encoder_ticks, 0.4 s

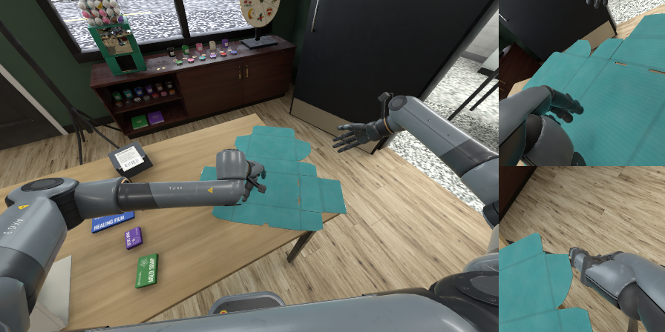R joints 31 70 -28 74 106 -67 62, 614 -396 138, -2 90 -44, 58 -35 -74, 19, tips 66 91 85, 31 128 112, 6 125 123, -20 128 113. L joints 57 40 -80 115 33 -63 62, 485 -56 74, -6 4 -100, -82 57 7, 96, tips 17 13 122, 29 -106 123, 6 -107 124, -18 -107 121. Torso joints 673. Base. Head -6 50. Camera 127 -8 622, 63 -6 -77, -10 -100 0
2402,2841,1726,2895,3260,1283,2756,19,66,91,85,31,128,112,6,125,123,-20,128,113,2699,2501,1134,3355,2420,1327,2749,96,17,13,122,29,-106,123,6,-107,124,-18,-107,121,673,0,0,2048,1984,2622

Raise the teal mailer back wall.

2360,2794,1798,2824,3386,1337,2925,11,63,93,84,32,130,109,6,112,128,-21,132,109,2694,2499,1131,3350,2414,1331,2750,96,17,13,122,29,-105,123,6,-107,124,-18,-107,121,673,0,0,2048,1984,2622
